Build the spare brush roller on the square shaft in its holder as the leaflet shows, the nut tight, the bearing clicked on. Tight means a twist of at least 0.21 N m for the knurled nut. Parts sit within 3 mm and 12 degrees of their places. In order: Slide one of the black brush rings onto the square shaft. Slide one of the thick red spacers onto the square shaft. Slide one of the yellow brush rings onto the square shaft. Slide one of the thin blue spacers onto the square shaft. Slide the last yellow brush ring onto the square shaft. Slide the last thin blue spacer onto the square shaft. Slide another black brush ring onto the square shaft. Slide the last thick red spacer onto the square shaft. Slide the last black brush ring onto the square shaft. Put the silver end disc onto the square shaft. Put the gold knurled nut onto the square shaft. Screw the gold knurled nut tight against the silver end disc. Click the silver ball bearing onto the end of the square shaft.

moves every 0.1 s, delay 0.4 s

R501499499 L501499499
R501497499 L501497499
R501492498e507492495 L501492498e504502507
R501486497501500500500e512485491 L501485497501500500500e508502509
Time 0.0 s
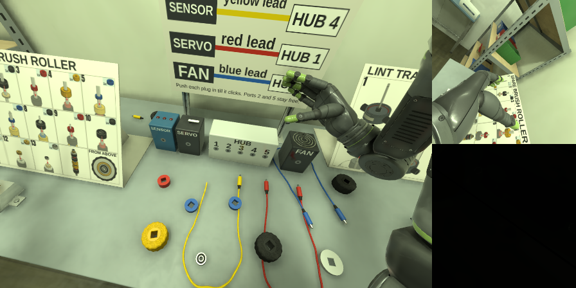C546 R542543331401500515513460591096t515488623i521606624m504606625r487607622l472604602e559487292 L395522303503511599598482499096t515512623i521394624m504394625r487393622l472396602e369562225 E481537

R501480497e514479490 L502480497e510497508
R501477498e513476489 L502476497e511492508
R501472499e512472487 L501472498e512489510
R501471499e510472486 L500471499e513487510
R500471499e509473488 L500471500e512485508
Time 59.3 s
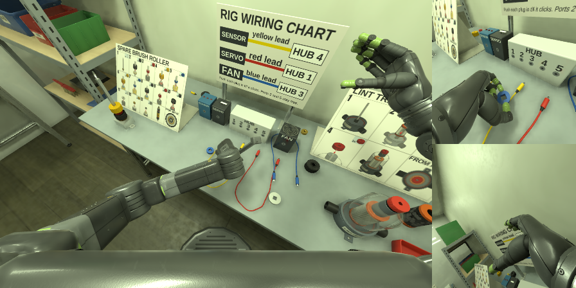C554 R573543336411500545542461582096t515488623i521606624m504606625r487607622l472604602e591485274 L519642343542588524551500414017t517476607i517433608m506457564r490459557l479459552e437613285 E500554

hold
hold
L490491503500499500500
L480482507501498499500
L468477513501497499500
L459477516500496500500e472490506
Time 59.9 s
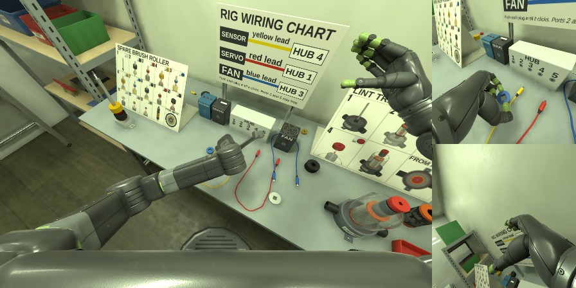C554 R573543336411500545542461582096t515488623i521606624m504606625r487607622l472604602e591485274 L519637343541588524551500414017t517476607i517433608m506456563r490457556l478459551e438612286 E500554

L453476519500495500500e468487507
L452476519500495499500e468487504
L453477519500495499500e469488502
L453476519500495500500
L453476519501495500500
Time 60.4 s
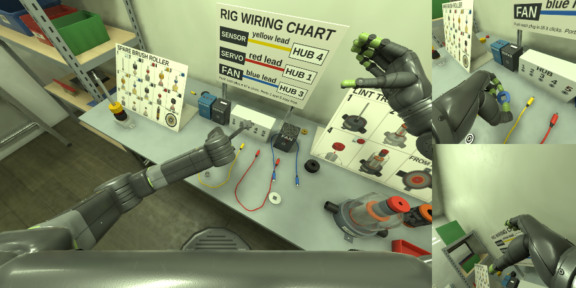C554 R573543336411500545542461582096t515488623i521606624m504606625r487607622l472604602e591485274 L505629349541587527555500416017t517476607i517433608m506456563r490457556l478459551e426609288 E500554

L453475519501495500500
L453475519500495500500e473483501
L454474520500495500500e475481502
L454472520500495500500e477481502
L455471519500495500500e480482502
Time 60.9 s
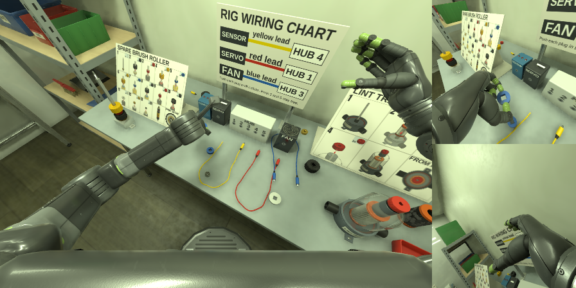C554 R573543336411500545542461582096t515488623i521606624m504606625r487607622l472604602e591485274 L481617359539587531562500422017t517476607i517433608m506456563r490457556l478459551e411602288 E500554

L456470518500494500500e481482502
L456470518500494500500
L456470518500494500500
L455471518501495500500
L453473517501495500500
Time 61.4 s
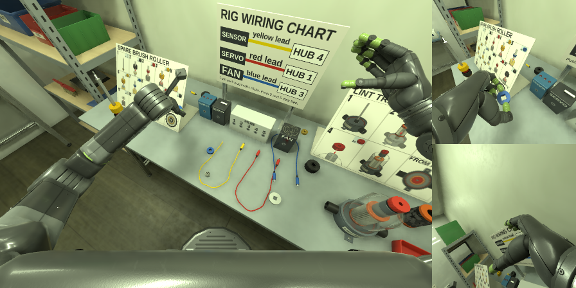C554 R573543336411500545542461582096t515488623i521606624m504606625r487607622l472604602e592485274 L458603369536587534569500427017t517476607i517433608m506456563r490457556l478459551e400593289 E500554

L452475516500495501500
L451478515500495501500e485481499
L451481515500495500500e485482497
L449483515500494500500
L448484515500495500500
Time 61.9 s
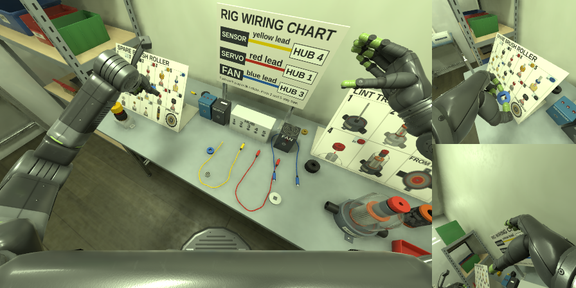C554 R573543336411500545542461582096t515488623i521606624m504606625r487607622l472604602e592485274 L435589379533587537575500434017t517476607i517433608m506456563r490457556l478459551e393584290 E500554

L448488513500495501500
L448489513500495501500
L449493513500495501500
L453495512500495500500
L463501509
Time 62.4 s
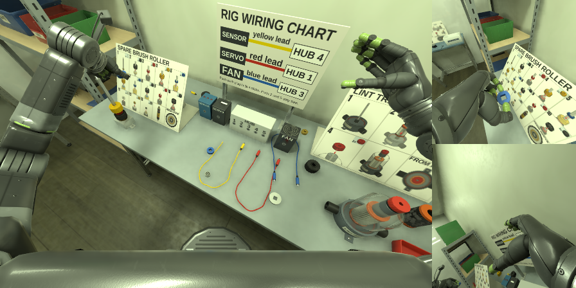C554 R573543336411500545542461582096t515488623i521606624m504606625r487607622l472604602e592485274 L409581387530587539581499441017t517476607i517433608m506456563r490457556l478459551e387576289 E500554

L473503506501497501500
L486504502
hold
L500499499500500500500
hold
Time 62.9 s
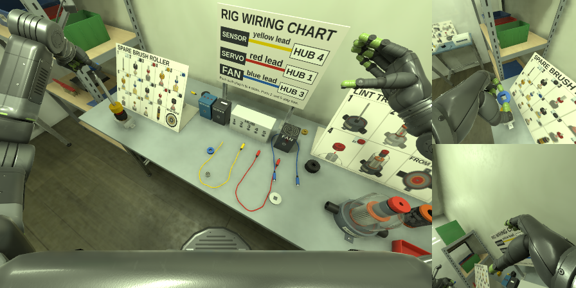C554 R573543336411500545542461582096t515488623i521606624m504606625r487607622l472604602e592485274 L386579393527588540585499447017t517476607i517433608m506456563r490457556l478459551e386572289 E500554

hold
hold
hold
L502498498
hold
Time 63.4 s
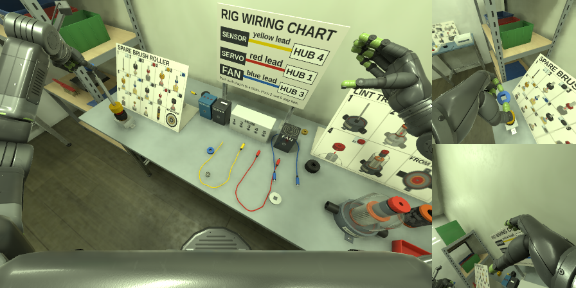C554 R573543336411500545542461582096t515488623i521606624m504606625r487607622l472604602e592485274 L383580394525588541585500448017t517476607i517433608m506456563r490457556l478459551e386572289 E500554

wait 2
L501505498
L501512498500501500500e497504495
L501517498e497506494
L500517499e498506495
L501517499
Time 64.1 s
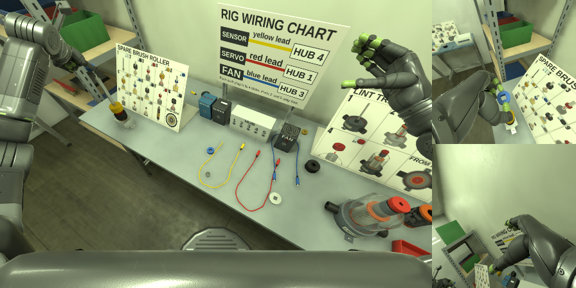C554 R573543336411500545542461582096t515488623i521606624m504606625r487607622l472604602e592485274 L384581393525588541585500448017t517476607i517433608m506456563r490457556l478459551e386573289 E500554

L501514499
L501515499
L501519499
L501528499
L500537498
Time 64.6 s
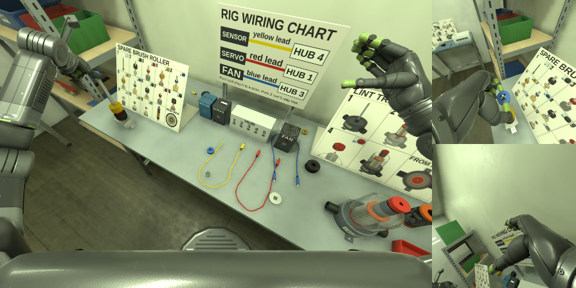C554 R573543336411500545542461582096t515488623i521606624m504606625r487607622l472604602e592485274 L384589393526588541585500447017t517476607i517433608m506456563r490457556l478459551e385576286 E500554

L500543498
L500545499
L500543499
L501538499
L501525499e502507497
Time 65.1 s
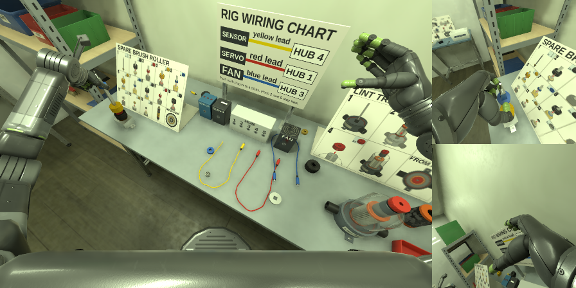C554 R573543336411500545542461582096t515488623i521606624m504606625r487607622l472604602e592485274 L384603393526588541585500447017t517476607i517433608m506456563r490457556l478459551e386582283 E500554

L500514499
L500504499
L500502498
hold
hold
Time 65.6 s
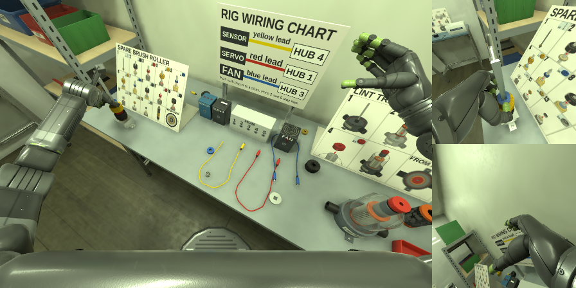C554 R573543336411500545542461582096t515488623i521606624m504606625r487607622l472604602e592485273 L384622393526588541585500447017t517476607i517433608m506456563r490457556l478459551e388587281 E500554

Lt499497498i501506498
L499501498t499499499i500502499
Lt500501500i500499500
L498500496t500502500i500499500
L495497490t500503501i500498500
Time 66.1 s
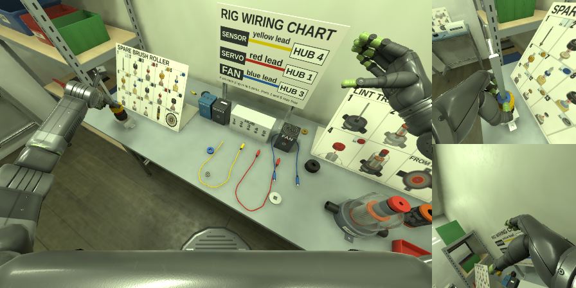C554 R573543336411500545542460582096t515488623i521606624m504606625r487607622l472604602e592485274 L384622394526587541585500447017t517476607i517433608m506456563r490457556l478459551e388588281 E500554

L490493483t499503500i499498500
L486488478t499505500i499493499m500500502r500501501l500501501
L486485475500501500500t498505500i499492499m500501506r500500503l500501504
L491485471501503500500t499504500r500501505l500501503
L499488468503506499500m500500506r500503505l501501506
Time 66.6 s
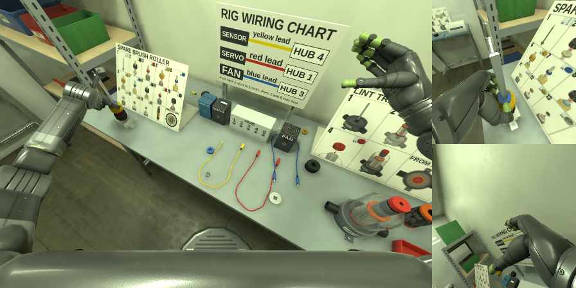C554 R573543336411500545542461582096t515488623i521606624m504606625r487607622l472604602e592485273 L382622391526588541585500447020t518478607i517431608m506456563r490457556l478459551e385587277 E500554

L510495464504510499500m500500506r500502505l501501504
L519502463506514499500r500501504l501501504e476484456
L523506462506516499500i500501500m500500503r500499503
L523506463506515499500r500500502
L520505468505513498500m500500501r500500502
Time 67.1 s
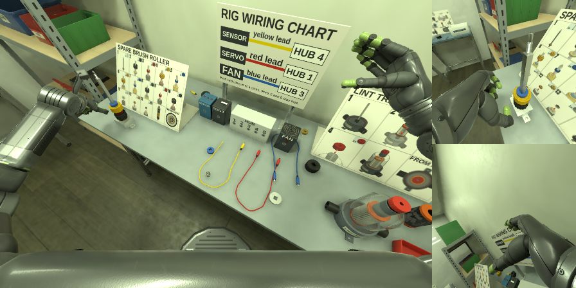C554 R573543336411500545542460582096t515488623i521606624m504606625r487607622l472604602e592485274 L379616377528586542582501443029t516483607i516422607m506456570r490459561l478460556e374584262 E500554

L517504475504511498500
L510502486503507499500
hold
hold
hold
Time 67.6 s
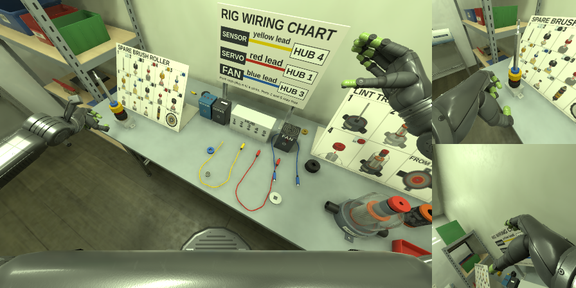C554 R573543337411500545541460582096t515488623i521606624m504606625r487607622l472604602e592485274 L390619360539582542566507425029t516484607i516423607m506456574r490459566l479461559e366573244 E500554

hold
hold
hold
hold
Lt500500501i499499502
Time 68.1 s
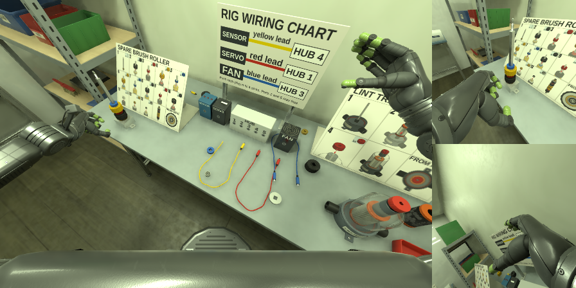C554 R573543336411500545542460582096t515488623i521606624m504606625r487607622l472604602e592485274 L391620357542581542563508422029t516484607i516423607m506457574r490459566l479461559e365571243 E500554

Lt502504508i499493510
Lt502513515i498482516
Lt498523515i500477514
Lt499523509
Li501491501
Lt499506499i500496499
Lt499503499i500497499
hold
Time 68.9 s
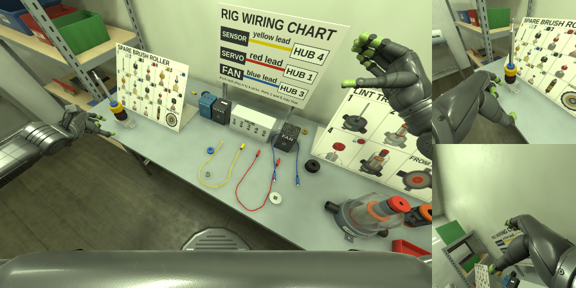C554 R573543336411500545542460582096t515488623i521606624m504606625r487607622l472604602e592485274 L391620357542581542563508422063t516505624i515398625m506457574r490459566l479461559e365571243 E500554

hold
L501499501
L502497502501501500500
L504494504503502501500
L507490508505504502500e500499503
L511485512508505502500e501500506
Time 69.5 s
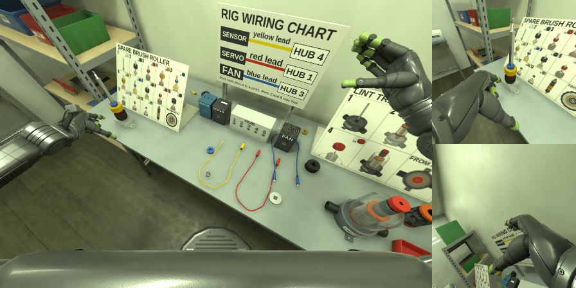C554 R573543336411500545542460582096t515488623i521606624m504606625r487607622l472604602e592485274 L391620357542581542563508422072t515513623i515394624m506457574r490459566l479461559e365572243 E500554

L514479515510507503500e501500507
L519475517512509503500e501500508
L523469519515511504500e501499510
L528465519517513505500e502501512
L533461517519515506500e503501513
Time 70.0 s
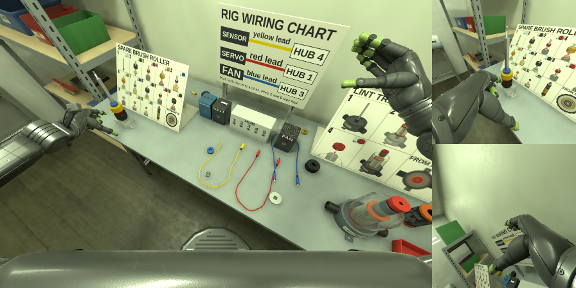C554 R573543336411500545542460582096t515488623i521606624m504606625r487607622l472604602e592485274 L394615362542578546558516420072t515513623i515394624m506457574r490459566l479461559e366572245 E500554

L537458515520517506500e503500515
L541455512521519507500e503497517
L546453508522521509500e503497518
L550451503523523511500e503493519
L552454496523524512500e504493520
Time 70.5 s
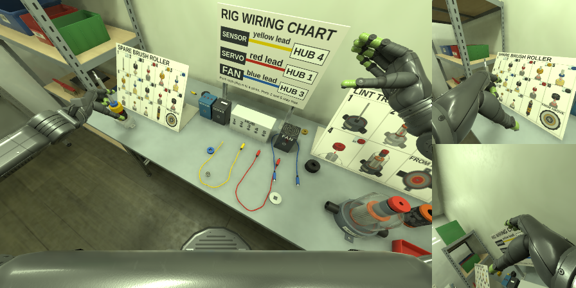C554 R573543336411500545542460582096t515488623i521606624m504606625r487607622l472604602e592485274 L408598371547567557536544418072t515513623i515394624m506457574r490459566l479461559e367572252 E500554

L553457490523525513500e504491520
L554462483523527514500
L551466478522527516500
L549473473521528518500
L544480470520528520500
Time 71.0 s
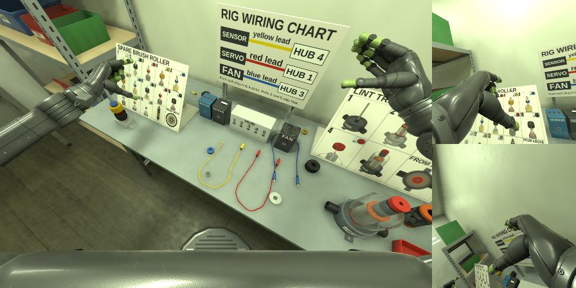C554 R573543336411500545542460582096t515488623i521606624m504606625r487607622l472604602e592485274 L433574373559554560495576436072t515513623i515394624m506457574r490459566l479461559e368568261 E500554

L538488468519527522500
L530495468517526523500e504478515
L521501469515524524500e505475515
L513505471514523525500e504473512
L506508474512521525500e504475510
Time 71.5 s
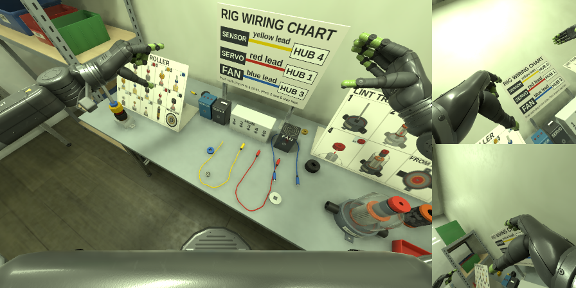C554 R573543336411500545542460582096t515488623i521606624m504606625r487607622l472604602e592485274 L458561361568555548447583481072t515513623i515394624m506457574r490459566l479461559e370560271 E500554

Re500500500 L499509478510519525500e504476508
L493510482509516525500e504476506
L488510485508514524500e504478505
L484508488507512523500e503478502
L482506491506510521500e503479501
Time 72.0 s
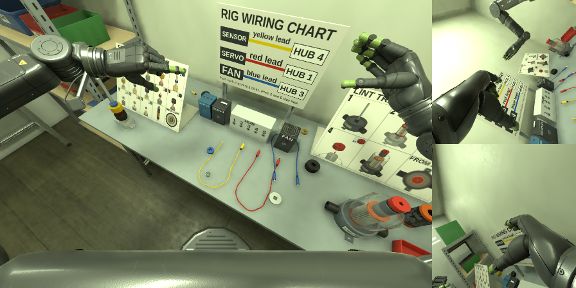C554 R573543336411500545542461582096t515488623i521606624m504606625r487607622l472604602e592485274 L465564346558572538418552526072t515513623i515394624m506457574r490459566l479461559e372548277 E500554

L482504494504507519500e503482501
L483502495503506517500e503485501
L484502496503505514500e502488500
L487501497502503511500e501491499
L490499498502502508500e501492499
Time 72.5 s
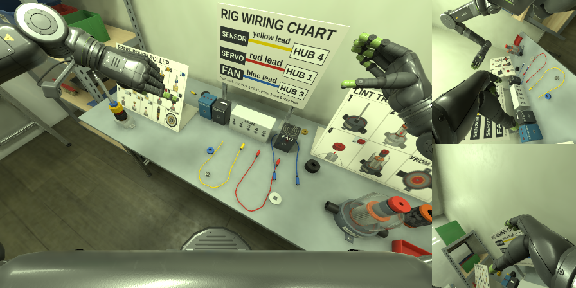C554 R573543336411500545542461582096t515488623i521606624m504606625r487607622l472604602e592485274 L457569340534586538414512549072t515513623i515394624m506457574r490459566l479461559e373537277 E500554

L494499499501501505500
hold
hold
hold
B500501499
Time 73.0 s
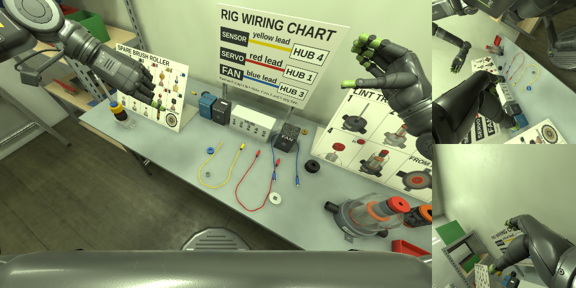C554 R573543336411500545542461582096t515488623i521606624m504606625r487607622l472604602e592485274 L450570339518590540417492555072t515513623i515394624m506457574r490459566l479461559e374532277 E500554

B501505494
B502512487
B504519479
B506525472
B508532464
B509538457
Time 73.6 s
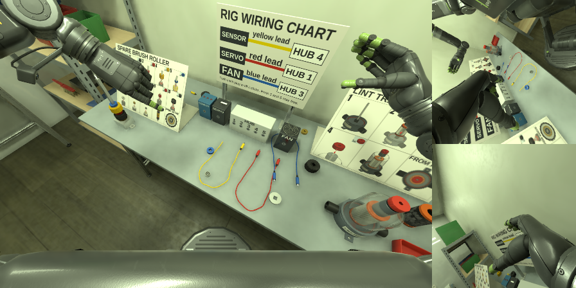C554 R573543337411500545542461582096t515488623i521606624m504606625r487607622l472604602e590485273 L449570339517590540417491555072t515513623i515394624m506457574r490459566l479461559e373532278 E500554

L499500500 B510543451
B512549445
B513553441
B515557436
B516560431
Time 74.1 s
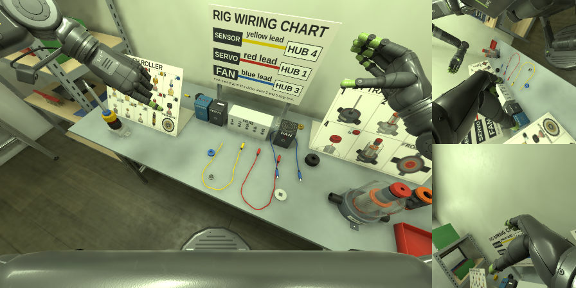C554 R572543337411500545542460582096t515488623i521606624m504606625r487607622l472604602e589485273 L449570339517590540417492555072t515513623i515394624m506457574r490459566l479461559e372532280 E500554

B517563427
B518566425
B519568423
B519569422
B518568422
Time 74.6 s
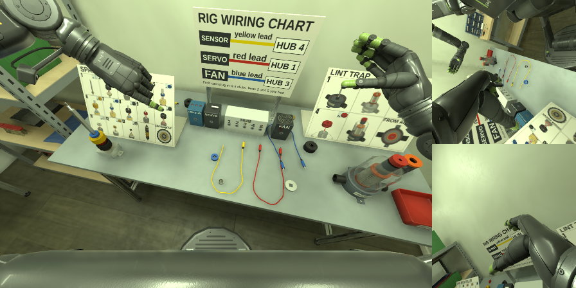C554 R573543337411500545542460582096t515488623i521606624m504606625r487607622l472604602e589485272 L449570339517590540417491555072t515513623i515394624m506457574r490459566l479461559e372532282 E500554

B518568423
B519567423
B518566425
B517563428
B516561432
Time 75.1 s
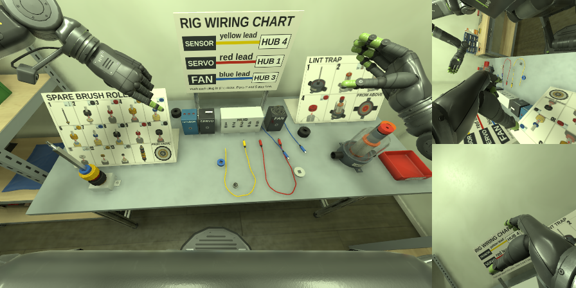C554 R573543336411500545542460582096t515488623i521606624m504606625r487607622l472604602e590485272 L450570339518590540417492555072t515513623i515394624m506457574r490459566l479461559e372532282 E500554

B515556437
B513552441
B512547446
B510543451
B509536459
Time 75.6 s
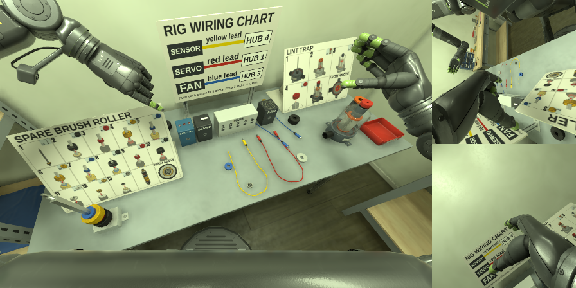C554 R573543336411500545542460582096t515488623i521606624m504606625r487607622l472604602e590485273 L450570339518590540417492555072t515513623i515394624m506457574r490459566l479461559e373532281 E500554

B507531465
B506524473
B504518480
B502511488
hold
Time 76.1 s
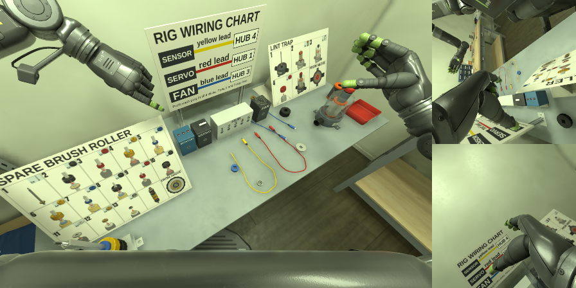C554 R573543336411500545542460582096t515488623i521606624m504606625r487607622l472604602e592485273 L450570339518590540417492555072t515513623i515394624m506457574r490459566l479461559e374532279 E500554

hold
hold
hold
hold
L497500501t500497501i500501500
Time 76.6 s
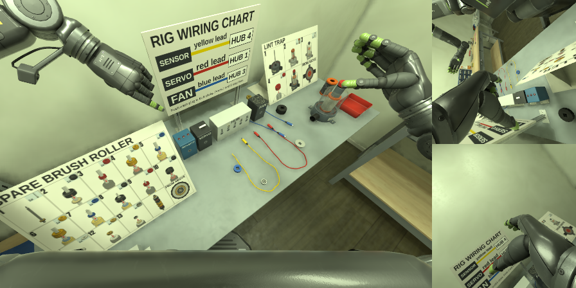C554 R573543336411500545542461582096t515488623i521606624m504606625r487607622l472604602e593485274 L450571339518590540417492555072t515513623i515394624m506457574r490459566l479461559e375532277 E500554

L488500507499502504500i500503501
L479500513498504508500t500495502
L472502518497505511500t500494501i500501500
L469506519497505513500t500489502i500507502m500500499r500500499
L467511518497505514500t500496500i500503500m499500500r500501500
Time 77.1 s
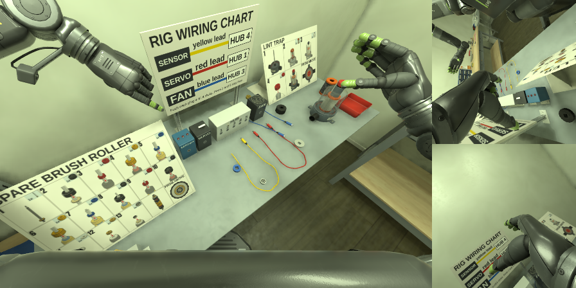C554 R573543336411500545542461582096t515488623i521606624m504606625r487607622l472604602e592485274 L449570339517590540417491555070t515511623i515396624m506457574r490459566l479461559e375532278 E500554

L467516514497505514500t500489503i500510502m500500498r500500498l500500499
L469522508497506514500t500504499i500495498m500500501r500500501l500500501
L472526503498506513500t500502499i500496498
L475530497498507513500i500493498m500500501r500500501l500500501
L477531493498507512500t500500499i500496498
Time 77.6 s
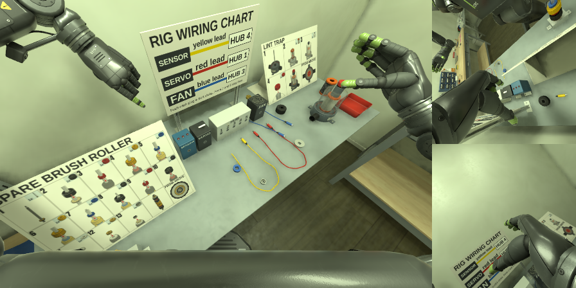C554 R573543336411500545542461582096t515488623i521606624m504606625r487607622l472604602e592485274 L433574348502594534425478563057t515503625i515405627m506457574r490460566l479461559e379531284 E500554

L479532489497508511500t500496499i500496498e499504500
L481532487495508510500t500496500i500496498
L482532485493508510500t500496501
L482532484492508509500t500482501i500512501m500500498r500500498l500500498
L482531483491508507500t500499500i500496498m500500501r499500500l501500500
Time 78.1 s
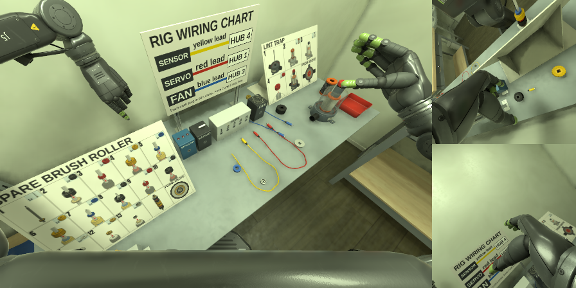C554 R573543336411500545542461582096t515488623i521606624m504606625r487607622l472604602e592485274 L419589348485594531439467572056t515503624i515407627m506457574r490460566l479461560e380533286 E500554

L482531483490507507500i500493498m500500501r500500501
L481532482489507507500i500487497m500500501r500500501l500500501
L482531483489507506500i500492497
L482532483489507506500i500494498
L483532482489507506500
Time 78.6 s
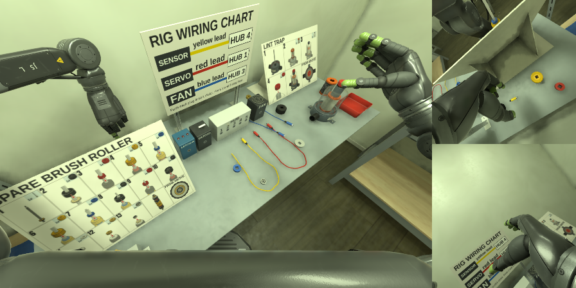C554 R573543336411500545542461582096t515488623i521606624m504606625r487607622l472604602e592485273 L409606340475594521456469584042t515492625i515414628m506457574r490460565l479461559e380538287 E500554

L483532482489508506500t500484500i500507501m500500499r500500499l501500499
L483531483489508505500t501465497i501527501m500500497r500500497l501500497e507513508
L483532483489507505500t503452490i503544495e509515510
L485531484489506505500t499515500i499485497m500500501r500500501l500500501e511516511
L488527486491505504500t499531502i499474497
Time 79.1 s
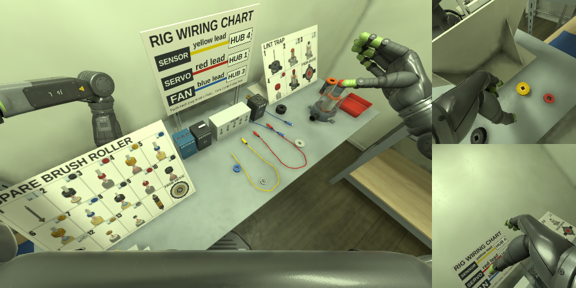C554 R573543336411500545542461582096t515488623i521606624m504606625r487607622l472604602e592485273 L399623331466594506470483594051t515498625i515407627m506457574r490460566l478461560e382545290 E500554

L491520490494504502500t498511503i498494498l500500502
L495512494t500494499i500512497
L498503498500501501500t500493499i500508499
L500499499t500509500i500491500
Lt500516500i500484500
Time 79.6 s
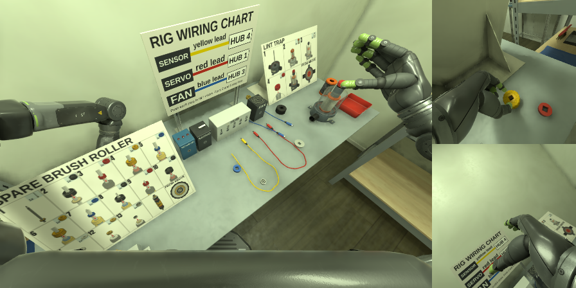C554 R573544336411500545542460582096t515488623i521606624m504606625r487607622l472604602e592485274 L391639323459591493481499598041t515490625i515413627m506457574r490460566l479461559e386553294 E500554

Lt500516500i500484500
hold
hold
hold
L498503497
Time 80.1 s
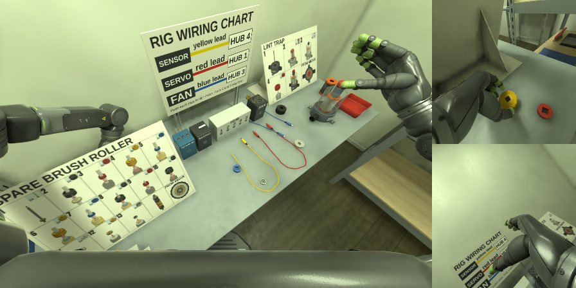C554 R573544336411500545542460582096t515488623i521606624m504606625r487607622l472604602e592485274 L390641322458590493483500599040t515491625i515416626m506456574r490460566l479461559e387554295 E500554

L497508496
L497512497
L499512499
L500510499
L501507499
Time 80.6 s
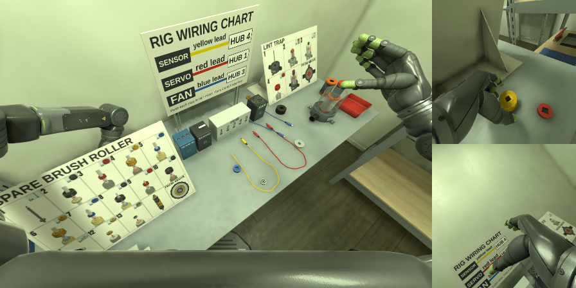C554 R573544336411500545542461582096t515488623i521606624m504606625r487607622l472604602e592485274 L390642322458590493483500599052t515499624i515408626m506456574r490460566l479461559e387555294 E500554

hold
hold
L500499499
Lt500495500i500504500
hold
